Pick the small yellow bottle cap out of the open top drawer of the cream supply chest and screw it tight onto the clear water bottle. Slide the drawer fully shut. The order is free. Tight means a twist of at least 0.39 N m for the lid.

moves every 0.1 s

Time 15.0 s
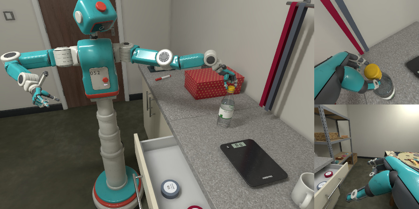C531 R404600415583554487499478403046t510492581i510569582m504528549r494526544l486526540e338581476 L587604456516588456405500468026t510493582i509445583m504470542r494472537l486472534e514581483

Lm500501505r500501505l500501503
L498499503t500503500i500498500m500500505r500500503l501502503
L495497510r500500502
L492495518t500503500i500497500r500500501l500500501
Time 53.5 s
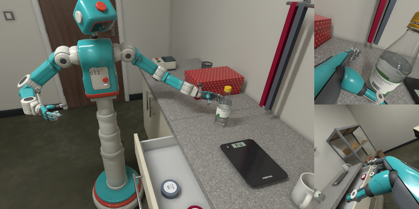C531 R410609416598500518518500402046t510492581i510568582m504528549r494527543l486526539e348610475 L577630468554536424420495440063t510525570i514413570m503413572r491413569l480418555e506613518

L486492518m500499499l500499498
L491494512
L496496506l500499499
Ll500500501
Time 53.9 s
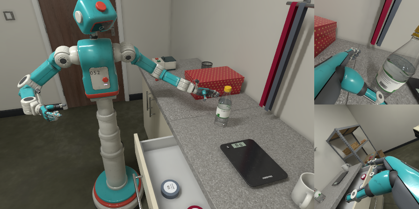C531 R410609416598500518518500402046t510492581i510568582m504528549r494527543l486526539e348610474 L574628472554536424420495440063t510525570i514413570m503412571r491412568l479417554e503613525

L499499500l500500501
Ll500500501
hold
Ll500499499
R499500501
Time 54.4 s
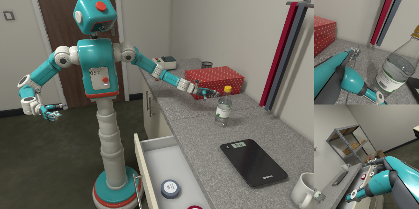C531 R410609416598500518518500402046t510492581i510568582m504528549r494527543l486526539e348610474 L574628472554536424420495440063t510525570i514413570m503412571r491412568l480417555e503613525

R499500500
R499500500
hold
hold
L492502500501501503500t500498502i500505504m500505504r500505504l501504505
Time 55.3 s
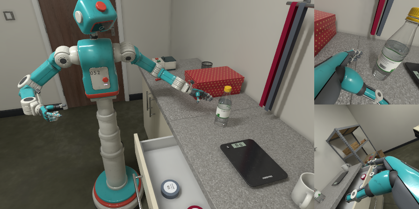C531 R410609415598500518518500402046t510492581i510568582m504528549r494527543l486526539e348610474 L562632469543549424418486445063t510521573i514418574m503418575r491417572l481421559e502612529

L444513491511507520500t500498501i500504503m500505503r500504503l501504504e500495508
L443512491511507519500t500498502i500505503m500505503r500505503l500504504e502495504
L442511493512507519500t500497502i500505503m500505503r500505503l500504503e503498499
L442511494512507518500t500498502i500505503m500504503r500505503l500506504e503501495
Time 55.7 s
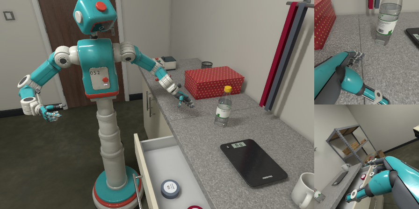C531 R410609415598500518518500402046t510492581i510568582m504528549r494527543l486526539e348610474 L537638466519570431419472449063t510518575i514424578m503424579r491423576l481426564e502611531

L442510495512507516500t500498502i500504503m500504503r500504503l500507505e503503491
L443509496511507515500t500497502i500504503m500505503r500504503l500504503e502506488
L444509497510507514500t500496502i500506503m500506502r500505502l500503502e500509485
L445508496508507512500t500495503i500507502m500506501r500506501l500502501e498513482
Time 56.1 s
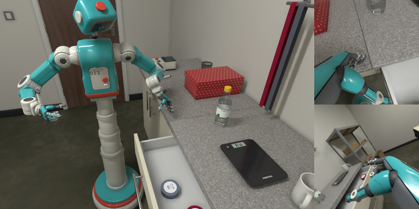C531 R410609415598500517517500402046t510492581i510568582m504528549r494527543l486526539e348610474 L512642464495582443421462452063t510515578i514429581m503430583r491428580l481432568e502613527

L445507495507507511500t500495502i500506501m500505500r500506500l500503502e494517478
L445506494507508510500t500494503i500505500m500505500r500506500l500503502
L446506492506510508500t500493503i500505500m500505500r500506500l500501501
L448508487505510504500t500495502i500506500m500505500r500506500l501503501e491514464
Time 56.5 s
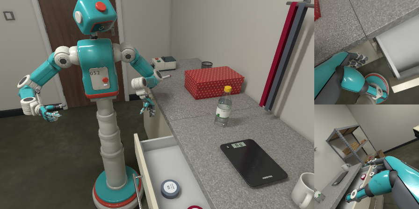C531 R410609415598500517517500402046t510492581i510568582m504528549r494527543l486526539e348610474 L488646461477585454421456457062t510509581i514437583m503436583r491436580l481436570e498621517

L449510483504510502500t500495501i500506500m500505500r500506500l501504501e504501452
L451515481503512498500t500495500i500505500m500505500r500506500l500505502e503497446
L452520479502513494500t500495500i500506500m500505500r500506500l500504501e488501448
L459523472501514487500t500495500i500505500m500505500r500505500l500504500e473505450
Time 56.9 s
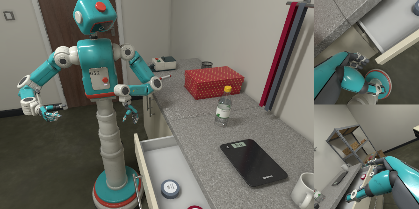C531 R410609415598500517517500402046t510492581i510568582m504528549r494527543l486526539e348610474 L467652453473588462414460469049t510502582i514444583m503442583r491444580l482442572e496622496

L470525464501515481500t500494500i500505500m500505500r500505500l500504500e466504454
L486526463502514476500t500495500i500505500m500505500r500505500l499501499e466500461
L499525467502512473500t500495500i500505500m500505500r500505500l499499499e469496469
L505522474502508473500t500495500i500505500m500505500r500505500l499498498
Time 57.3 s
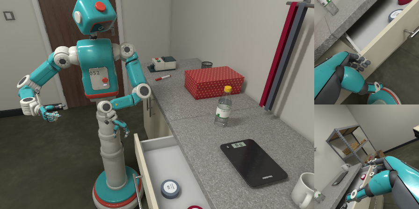C531 R410609415598500517517500402046t510492581i510568582m504528549r494527543l486526539e348610474 L459662439493594467402487485038t510497582i514449583m503447583r492449580l482448574e482623479

L506518479502506474500t500495500i500505500m500505500r500505500
L507514483502504475500t500495500i500505500m500505500r500505500l500495499
L509510485501503476500t500495500i500505500m500505500r500504500l500494499
L511506489501502479500t500495500i500505500m500505500r500505500
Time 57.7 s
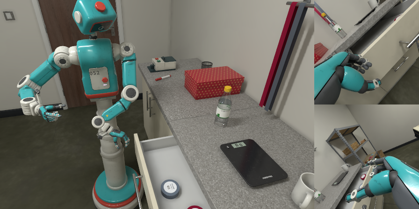C531 R410609415598500517517500402046t510492581i510568582m504528549r494527543l486526539e348610474 L463670429530590469405530495025t510490582i514456583m503454583r492455580l482442572e467621472

L511503493501502482500t500495500i500505500m500505500r500505500
L509502497500501486500t500495500i500505500m500505500r500505500
L506501499499500491500t500495500i500505500m500505500r500505500
L504499501t500495500i500505500m500505500r500505500
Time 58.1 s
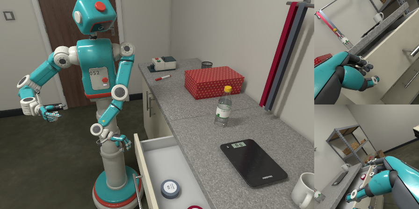C531 R410609415598500517517500402046t510492581i510568582m504528549r494527543l486526539e348610474 L466671426547582469413549497014t510485582i514462583m503460583r492461580l482443573e456620471

L502499502500499499500t500495500i500505500m500505500r500505500
L502499502t500495500i500505500m500505500r500505500
Lt500495500m500505500
Lt500495500
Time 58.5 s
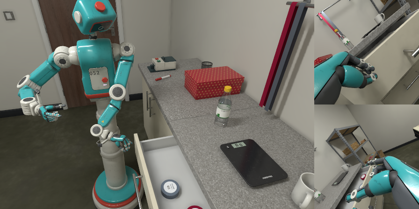C531 R410609415598500518518500402046t510492581i510568582m504528549r494527543l486526539e348610474 L467671426549582469413550496002t510479582i514468583m503466583r492467580l482442572e455619471

Lt500495500
Lt500495500
Lt500494500
L502498503t500494499i500501499m500501499
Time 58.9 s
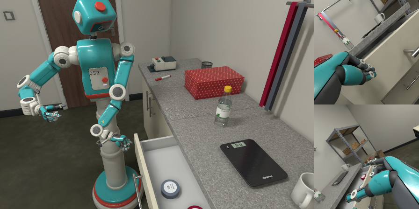C531 R410609415598500518518500402046t510492581i510568582m504528549r494527543l486526539e348610474 L467671426549582469413550496000t510475583i514468582m503468583r492468580l482442572e455619471

L503498503t501488495i500506498m500503498
Lt501494497i500503499m500501499
Lt501495498
hold
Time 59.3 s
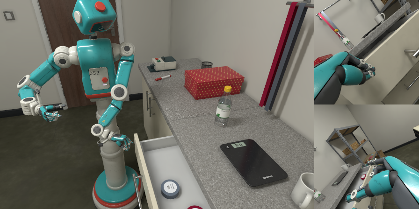C531 R410609415598500518518500402046t510492581i510568582m504528549r494527543l486526539e348610474 L467671426548582469413550496000t509473582i514468582m503468582r492468580l482442572e456620471

R500500502 L500500502t501494498
R501506502e506515501 L500505502e500508502
R501514501e511531503 L501513502e502520504
R501521501e514539503 L502521502500500500500e498525504
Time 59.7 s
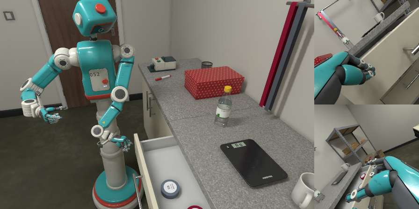C531 R410612415598500518518500402046t510492581i510568582m504528549r494527543l486526539e350616475 L467674426548582469413550496000t509473582i514468583m503468582r492468580l482442572e456624472

R501526501e515539504 L501526502e489522502
R500526501e514536503 L500526502e488520501
R500521502e511532501 L500521501e497523502
R501517502e509529500 L501517501e505527504
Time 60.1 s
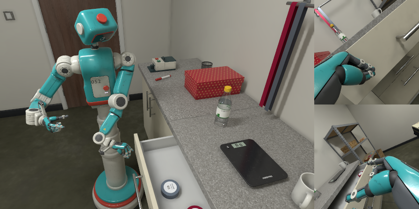C531 R410623415598500518518500402046t510492581i510568582m504528549r494527543l486526539e356632477 L467685426548582470413550496000t509473582i514468583m503468582r492468580l482442572e453634473

R501512502e507525498 L502511501e509528507
Re506515498 Le504516506
hold
hold
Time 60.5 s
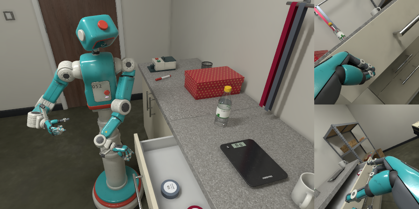C531 R410626415598500518518500402046t510492581i510568582m504528549r494527543l486526539e358638477 L467688426548582469413550496000t509473582i514468583m503468582r492468580l482442572e456642476

hold
hold
L503500502
L507500504500499500500
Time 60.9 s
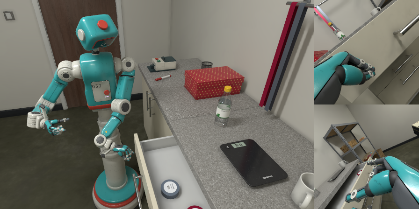C531 R410626415598500518518500402046t510492581i510568582m504528549r494527543l486526539e358638477 L468688426548582469413550496000t509473582i514468583m503468582r492468580l482442572e456641476

L515500507499497500500
L523501510499495500500
R501499501 L532501513500491500500
L542502517500488500500
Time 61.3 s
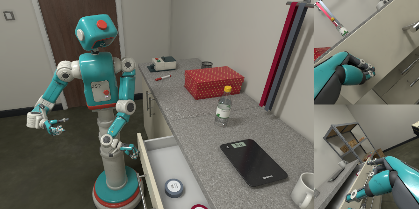C531 R409626415598500518518500402046t510492581i510568582m504528549r494527543l486526539e358638477 L478688430552582474414550487000t509473582i514468583m503468582r492469580l485446573e462644479

L546501519500488500500
L545501519500488501500e527502507
L542500518500488500500
L542499517500488500500
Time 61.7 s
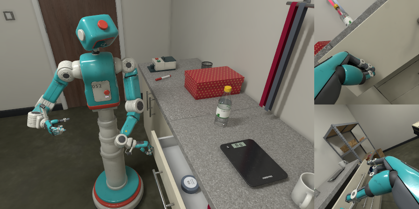C531 R410626415598500518518500402046t510492581i510568582m504528549r494527543l486526539e358638477 L496689438555582484418550472000t509473582i514468583m503468582r492469580l483446573e473645483

L543499518500488500500
L544499518500488500500
L545500519500487500500
L545500518500488500500
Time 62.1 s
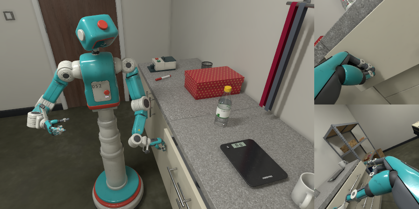C531 R410626415598500518518500402046t510492581i510568582m504528549r494527543l486526539e358638477 L514689445557582494424550458000t509473582i514468583m503468582r492469580l483447573e481644485

L538500515500492500500
L528499511500496500500
L519499507
L512499505
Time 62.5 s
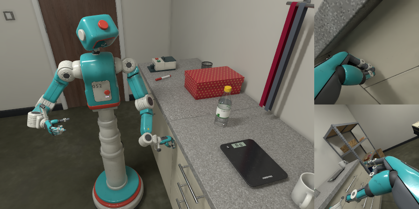C531 R410626415598500518518500402046t510492581i510568582m504528549r494527543l486526539e358638477 L525689448558582497427550454000t509473582i514468583m503468582r492468580l482442572e486643486

L506500503
L503500502
hold
hold
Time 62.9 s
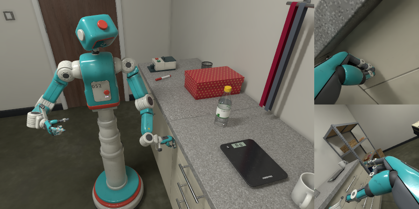C531 R410626415598500518518500402046t510492581i510568582m504528549r494527543l486526539e358638477 L526688449558582498427550453000t509473582i514468583m503468582r492468580l481444573e487642486

L490499498
L476498494499502501500t501495499
L459496489499503500500t501504501i500494502m499493502r499492502l501497499
L449494486500504500500t500520502i501478503m499481503r499479503l500494498
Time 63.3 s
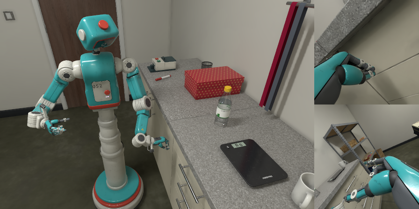C531 R410626415598500518518500402046t510492581i510568582m504528549r494527543l486526539e358638477 L514687445557582496426550455000t510474582i514465583m503465583r491464581l482441572e483644485

L455494488500503500500t500531500i501469501m500469501r498470501l501495498
L468495492t500528499i499471499r500473499l500494497e486499490
L484497496l501497498
Lm500492498r501492498l500497498
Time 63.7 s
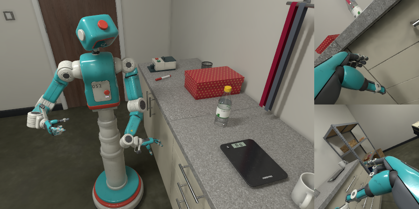C531 R410626415598500518518500402046t510492581i510568582m504528549r494527543l486526539e358638477 L502686441557582495425550457059t510504582i514434583m503437584r491435581l482435569e476644482

Lr501497499l500498499
L501500502
L500500502500501500500
hold
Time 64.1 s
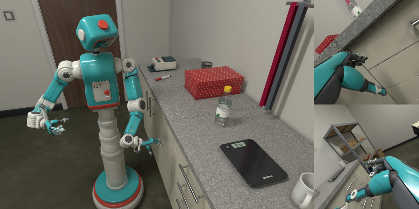C531 R410626415598500518518500402046t510492581i510568582m504528549r494527543l486526539e358638477 L502686441557582494425550457062t510505582i514433583m502433583r492433581l482433568e476644482

hold
hold
hold
hold
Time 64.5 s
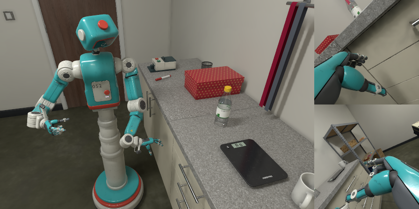C531 R410626415598500518518500402046t510492581i510568582m504528549r494527543l486526539e358638477 L502686441557582494425550458062t510505582i514433583m502433583r492433581l482433568e476644482

hold
hold
hold
hold
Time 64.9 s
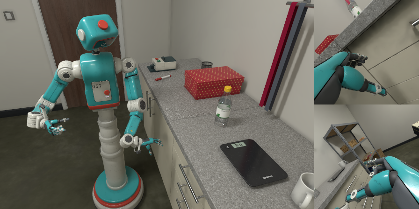C531 R410626415598500518518500402046t510492581i510568582m504528549r494527543l486526539e358638477 L502686441557582494425550458062t510505582i514433583m502433583r492433581l482433568e476644482

done
